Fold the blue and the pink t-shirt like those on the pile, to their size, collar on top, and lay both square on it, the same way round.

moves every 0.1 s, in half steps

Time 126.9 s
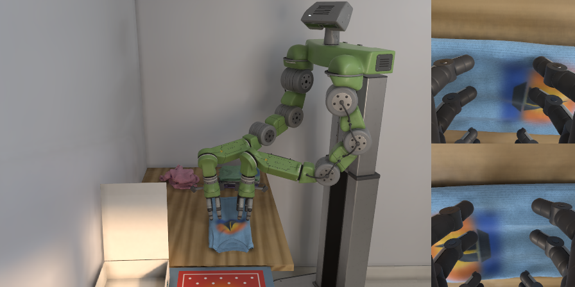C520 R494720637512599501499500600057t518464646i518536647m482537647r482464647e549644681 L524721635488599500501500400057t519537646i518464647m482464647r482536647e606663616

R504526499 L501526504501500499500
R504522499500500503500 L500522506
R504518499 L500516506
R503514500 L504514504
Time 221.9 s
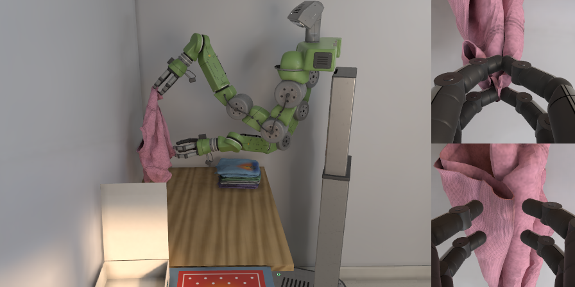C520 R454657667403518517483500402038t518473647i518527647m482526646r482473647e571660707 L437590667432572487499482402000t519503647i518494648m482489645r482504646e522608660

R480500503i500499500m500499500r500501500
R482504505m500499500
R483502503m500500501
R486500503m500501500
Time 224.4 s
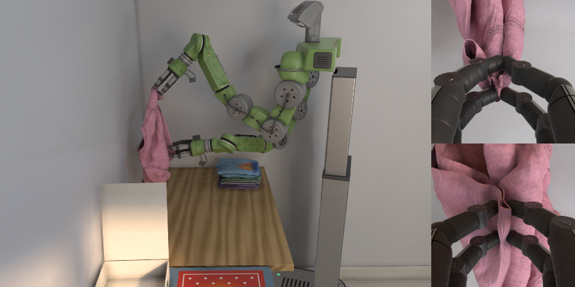C520 R448658668403517516484500401003t518491647i518509647m482510647r482492647e568658706 L437590667432572487499482402000t519503647i518494648m482489645r482504646e522608660

Rt500505500i500495500m500495500r500505500
Rt500506500i500494500m500494500r500506500
Rt500507499i500493499m500493499r500507499
Rt500503499i500497499m500492499
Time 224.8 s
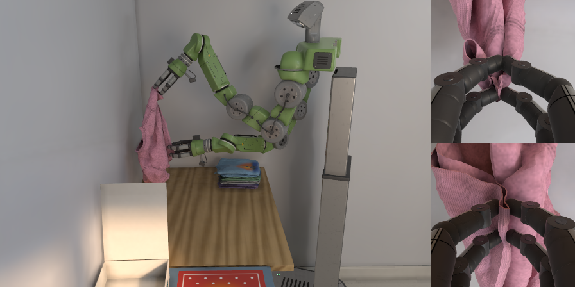C520 R448658667403517516484500401000t518492649i518509649m482509649r482493649e568658706 L437590667432572487499482402000t519503647i518494648m482489645r482504646e522608660

Rt500509496i500488495m500488495r500512495
Rt500520490i500473486m500474486r500527485
Rt500529483i500462475m500462474r500539473
Rt500531480i500458470m500458470r500542469
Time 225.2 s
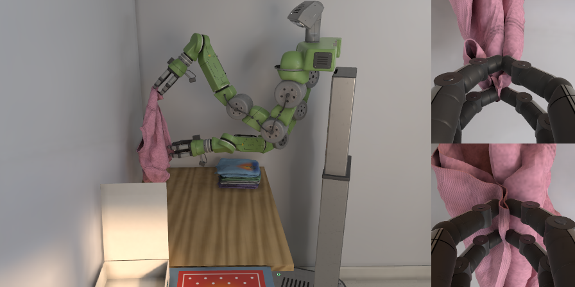C520 R448658668403517516484500401000t518493648i518508648m482508649r482493649e568658706 L437590667432572487499482402000t519503647i518494648m482489645r482504646e522608660

hold
Rm500459470
Ri500458471
hold
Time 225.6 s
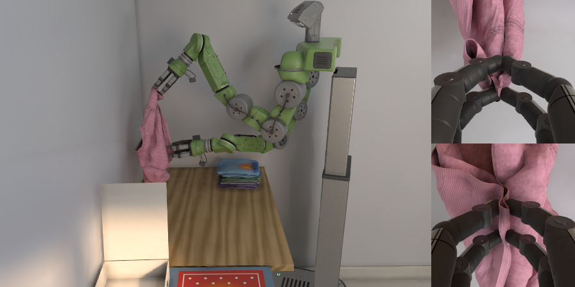C520 R448658667403517516484500401000t518493648i518508648m482508648r482493649e568658706 L437590667432572487499482402000t519503647i518494648m482489645r482504646e522608660

hold
hold
hold
hold
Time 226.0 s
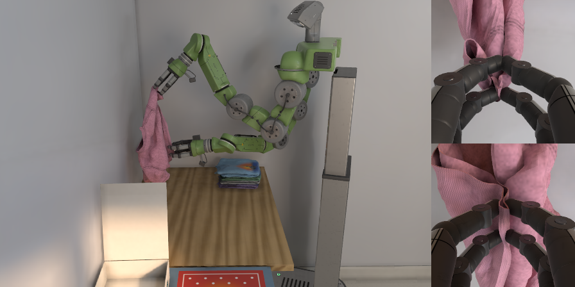C520 R448658668403517516484500401000t518493648i518508648m482508648r482493649e568658706 L437590667432572487499482402000t519503647i518494648m482489645r482504646e522608660

hold
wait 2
R504496504501500499500 L504498499
R504496507503498497500 L504498496497504500500
R506496511506498497500 L504498496496506501500
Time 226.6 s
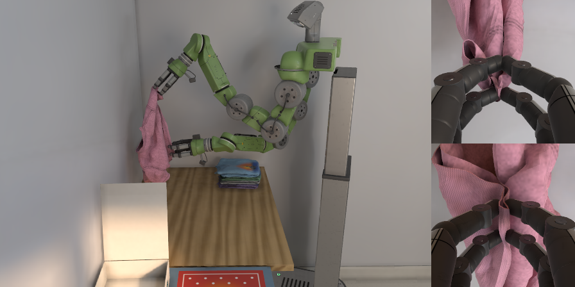C520 R448658668403518516485502401000t518493648i518508648m482508648r482493649e568658707 L437590666431572488497481402000t519503647i518494648m482489645r482504646e522608660

R507496513507498496500 L504498496494506500500
R506494514507498496500 L504500496494506500500
R504494513507496496500 L504498493494508500500
R506494514510496496500 L504500493494508500500
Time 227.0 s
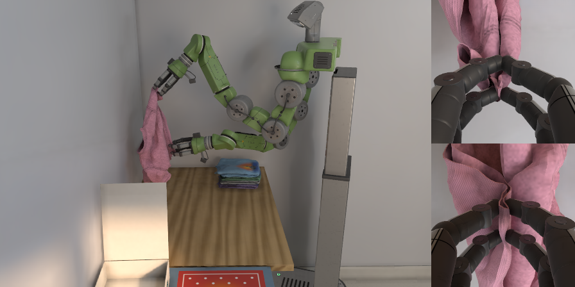C520 R448657671403520514487508401000t519493648i518508648m482508648r482493649e569659708 L437590665431571488492477403000t519503647i518494648m482489645r482504646e522609659

R506494514510496496500 L506498491493508502500
R507494515508496494500 L506500491493510502500
R507492515510496493500 L504500490492510500500
R507490518511496494500 L504498490493510499500
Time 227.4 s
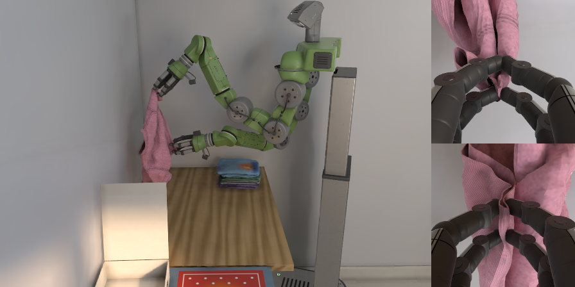C520 R449656673404524513490516402000t519493648i518508648m482508648r482493649e570660710 L437591663430571489486471405000t519503647i518494648m482489645r482504646e522610657

R505490518511496494500 L504498490492510500500
R505490518513496493500 L504500490492512500500
R507490518513496493500 L504500490492512500500
R507488518513494493500 L504500487492512500500
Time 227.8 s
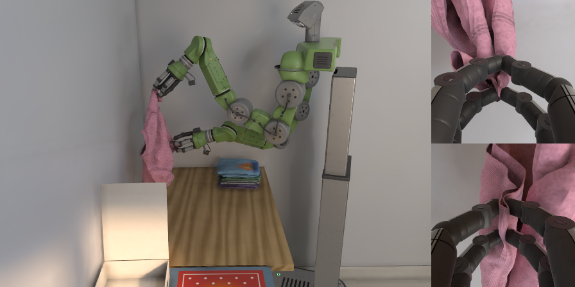C520 R450655677405527512495525403000t519493648i518508648m482508648r482493649e570660712 L437591660429570491478466409000t519503647i518494648m482489645r482504646e522611656

R506488520513494490500 L504500487489512500500
R505486521514496491500 L504500487489514500500
R505484521514496491500 L504500487489514500500
R505486521514494491500 L504502484489514500500
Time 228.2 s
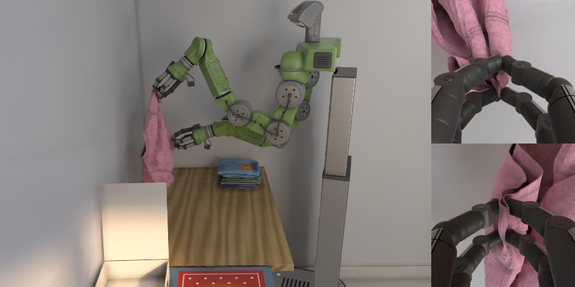C520 R450652681406532512500534406000t519493648i518508648m482508648r482493649e570660713 L437591657429570492469459414000t519503647i518494648m482489645r482504646e522613653

R505484521515492490500 L504502484489514500500
R505484521517490491500 L503502483489514500500
R505480521517490491500 L503500483489514500500
R503480523517490491500 L503500483487516502500
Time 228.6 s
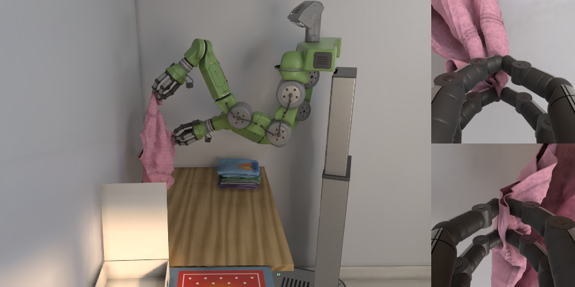C520 R451649685408537509509545411000t519493648i518508648m482508648r482493648e569659715 L437592653428569494461452422000t519503647i518494648m482489645r482504646e522614651

R503480523517488488500 L504500482487516502500
R503476525517488488500 L504502482487516502500
R503474525518488490500 L503502480486514500500
R503474523518488490500 L503502480486516500500
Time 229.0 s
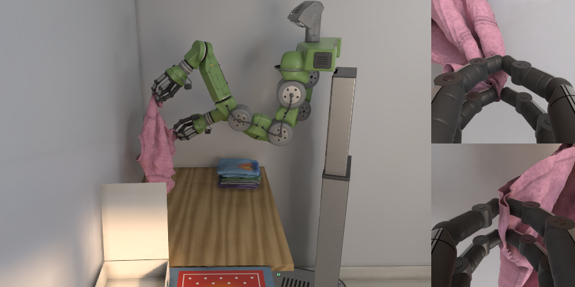C520 R451645690410544506521555419000t519493648i518508648m482508648r482493648e567657716 L437593649427568496453445431000t519503647i518494648m482489645r482504646e522616648

R502472521518488490500 L503502480486516500500
R502472521518488490500 L503502480487516502500
R500472523518488490500 L503502480487514502500
R500470520518488490500 L503502480486516500500
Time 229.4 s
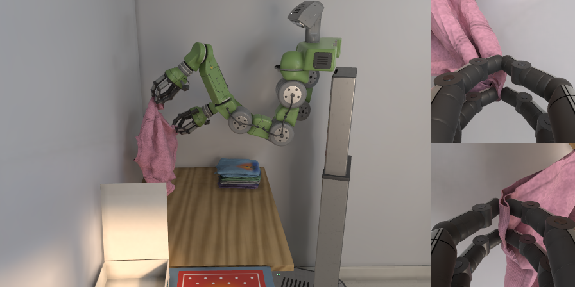C520 R451640694413550505532563429000t519493648i518508648m482508648r482493648e564653717 L436594645426567498446439443000t519503647i518494648m482488645r482504646e522618645

R502470518518488490500 L504502482486516500500
R502472516517488488500 L504502482486516503500
R500470514515488490500 L504502482487514502500
R500468514517488491500 L503502483487514502500
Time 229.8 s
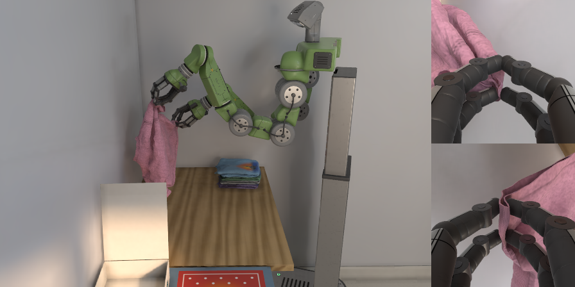C520 R450634697417555504543568440000t519493648i518508648m482508648r482493648e559648717 L436595641426567500440433455000t519503647i518494648m482489645r482504646e521619642

R499472513517488494500 L503502483487514502500
R500470511517488494500 L504502484487514502500
R499470510514490494500 L503502486489512503500
R497468511514490494500 L503502486489512503500
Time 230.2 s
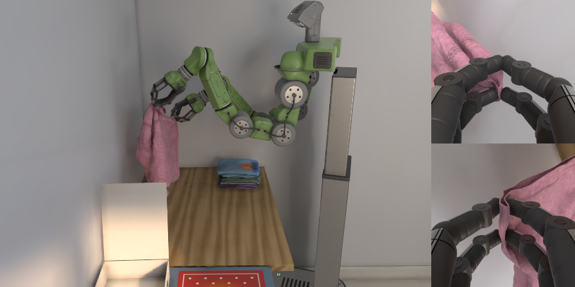C520 R450629699419559503550572452000t520493648i518508648m482508648r482493648e555643717 L436596637425566501438429467000t519503647i518494648m482488645r482504646e521621639

R497472511514488494500 L503502486490512502500
R496470510513488496500m500459471 L503500486489512500500
R497472509513490496500 L504500487490512502500
R494470509514490497500 L504500487490512502500
